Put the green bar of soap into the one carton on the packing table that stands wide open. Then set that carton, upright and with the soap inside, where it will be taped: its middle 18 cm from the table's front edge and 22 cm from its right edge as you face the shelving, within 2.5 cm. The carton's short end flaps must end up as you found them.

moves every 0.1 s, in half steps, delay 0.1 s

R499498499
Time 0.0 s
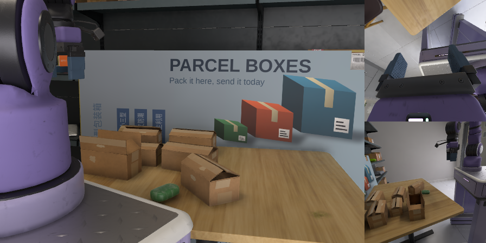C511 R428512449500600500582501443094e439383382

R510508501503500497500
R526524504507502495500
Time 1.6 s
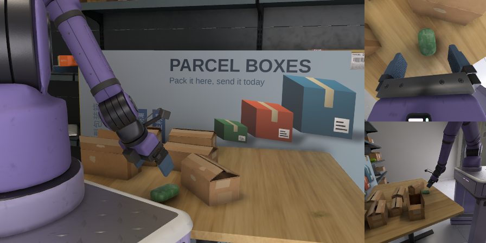C511 R482575463539581544575500434094e413440448

R509538508509502492500
R501514501
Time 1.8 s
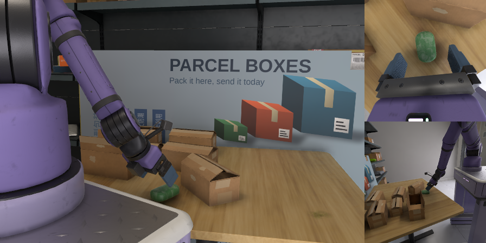C511 R484581465542578547575500434094e410452452

hold
R501498499
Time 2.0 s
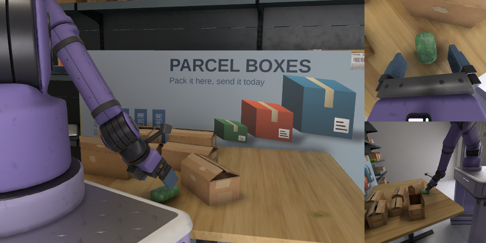C511 R484582465543576548575500433094e409456453

hold
R501506501
R505518507
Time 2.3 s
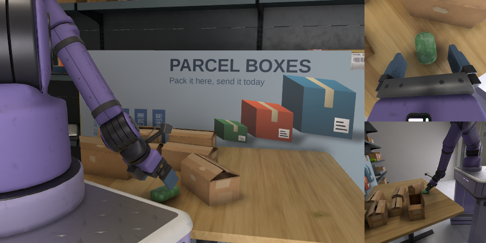C511 R485582465543576548575500433094e409457454

R508528509
R509534508
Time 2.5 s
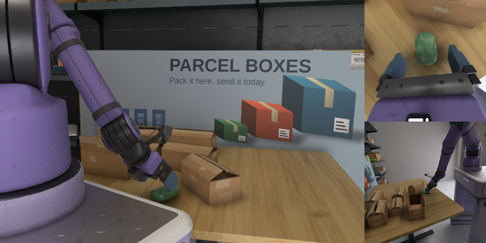C511 R485584466543576548575500433094e409458454

R506534505
R503528500
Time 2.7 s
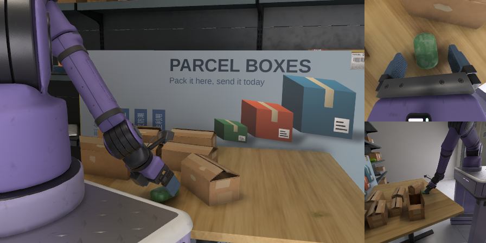C511 R486589467543576548575500433094e411464457

R499518499
hold
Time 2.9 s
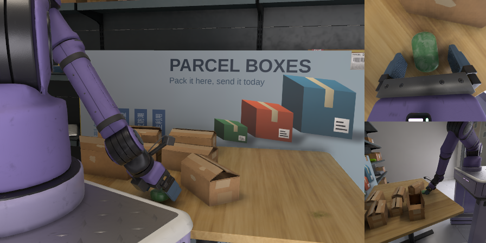C511 R486591468543576548575500433094e411466457

R500500497
hold
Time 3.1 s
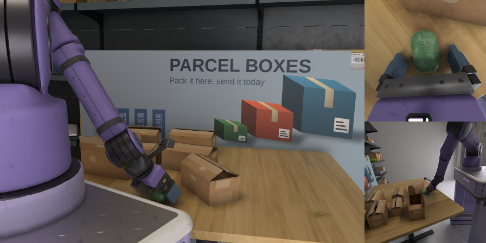C511 R486592468543576548575500433094e411467457

hold
hold
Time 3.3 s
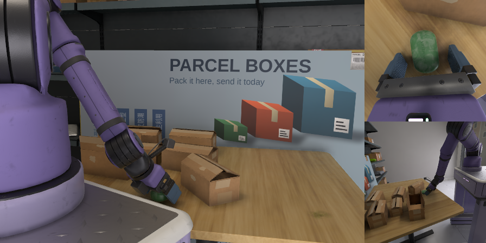C511 R486592467543576548575500433094e411467458

hold
R499496499
R499494499
hold
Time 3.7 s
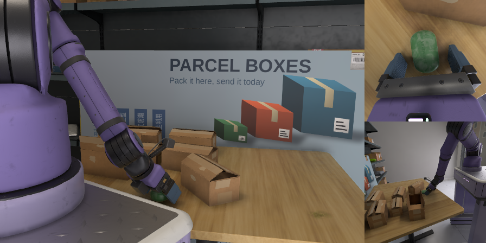C511 R486592467543576548575500433094e411466457

hold
hold
R500498497499500499460
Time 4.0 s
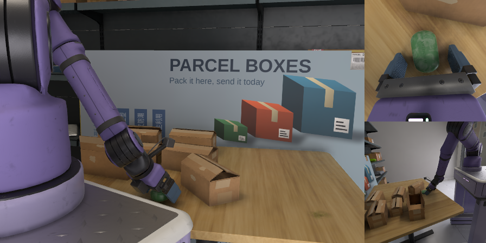C511 R486592467543576548575500433094e411466457

R500498497499500499460
R500498500500500500460
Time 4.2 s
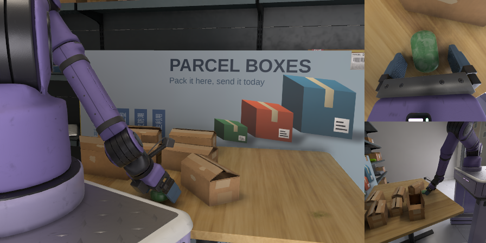C511 R486592467543577548575499433084e411466457

R500498500500500500460
R500498497500500500460
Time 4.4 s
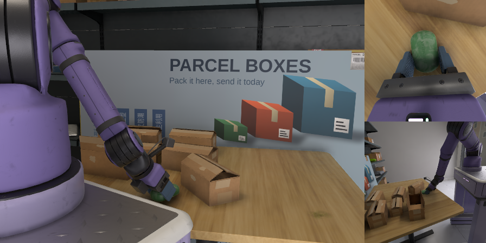C511 R486592468543577548575500433054e411466457

R500498497500500500490
R500498497500502500490
